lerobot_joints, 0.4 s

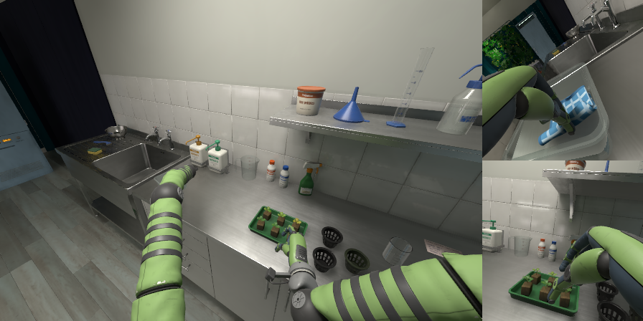R joints -10 42 43 140 33 -78 -23, 476 146 189, 50 50 -71, 82 0 58, 22, tips 16 14 146, 15 69 144, 6 34 80. L joints 41 58 1 45 93 -47 -84, 641 908 34, 1 37 -93, -4 -93 -37, 0, tips 16 -27 147, 15 -43 145, 6 -36 69. Torso joints 516. Camera 51 50 745, 74 45 -49, 52 -85 0
{"right_j1.pos": -10.2, "right_j2.pos": 41.9, "right_j3.pos": 43.3, "right_j4.pos": 140.0, "right_j5.pos": 32.9, "right_j6.pos": -78.1, "right_j7.pos": -22.5, "right_grip.pos": 18, "right_thumb_x.pos": 16.4, "right_thumb_y.pos": 14.5, "right_thumb_z.pos": 146.5, "right_index_x.pos": 14.8, "right_index_y.pos": 68.5, "right_index_z.pos": 143.9, "right_middle_x.pos": 6.0, "right_middle_y.pos": 33.6, "right_middle_z.pos": 79.5, "left_j1.pos": 40.5, "left_j2.pos": 57.7, "left_j3.pos": 1.0, "left_j4.pos": 44.8, "left_j5.pos": 93.1, "left_j6.pos": -47.0, "left_j7.pos": -84.4, "left_grip.pos": 0, "left_thumb_x.pos": 16.4, "left_thumb_y.pos": -27.2, "left_thumb_z.pos": 147.0, "left_index_x.pos": 15.3, "left_index_y.pos": -43.5, "left_index_z.pos": 145.1, "left_middle_x.pos": 6.5, "left_middle_y.pos": -36.4, "left_middle_z.pos": 68.8, "t1.pos": 516.0}

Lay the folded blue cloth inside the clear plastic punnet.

{"right_j1.pos": -10.3, "right_j2.pos": 41.9, "right_j3.pos": 43.3, "right_j4.pos": 140.0, "right_j5.pos": 32.9, "right_j6.pos": -78.1, "right_j7.pos": -22.5, "right_grip.pos": 18, "right_thumb_x.pos": 14.8, "right_thumb_y.pos": 13.5, "right_thumb_z.pos": 146.4, "right_index_x.pos": 14.8, "right_index_y.pos": 68.6, "right_index_z.pos": 143.8, "right_middle_x.pos": 6.3, "right_middle_y.pos": 33.3, "right_middle_z.pos": 80.7, "left_j1.pos": 40.5, "left_j2.pos": 57.8, "left_j3.pos": 1.4, "left_j4.pos": 44.5, "left_j5.pos": 93.8, "left_j6.pos": -47.8, "left_j7.pos": -85.0, "left_grip.pos": 0, "left_thumb_x.pos": 16.5, "left_thumb_y.pos": -53.1, "left_thumb_z.pos": 144.6, "left_index_x.pos": 19.9, "left_index_y.pos": -17.4, "left_index_z.pos": 130.1, "left_middle_x.pos": 6.7, "left_middle_y.pos": -36.2, "left_middle_z.pos": 66.3, "t1.pos": 515.9}
